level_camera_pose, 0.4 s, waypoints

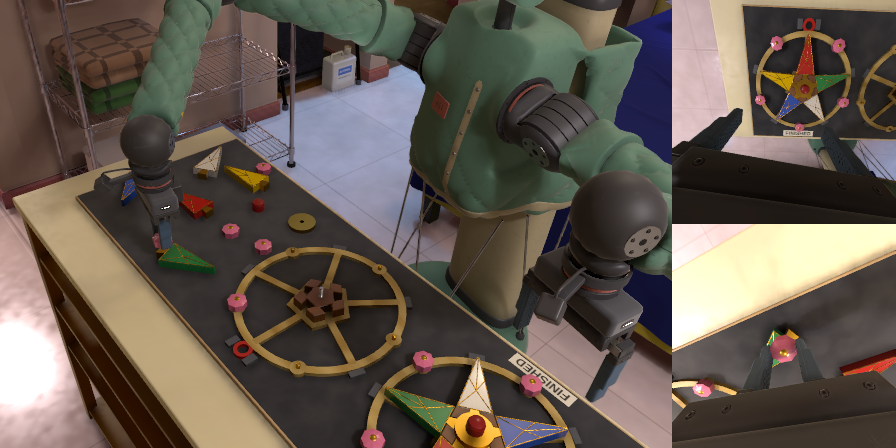R -284 768 897, 0 100 0, -51 0 86, 32. L 298 566 479, 0 100 0, -49 0 87, 110. Camera 842, 4 63 78, 100 -6 0
R429692474500600500449500586032 L574641370500600500451500587110

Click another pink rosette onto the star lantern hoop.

R456692449500600500455500589025
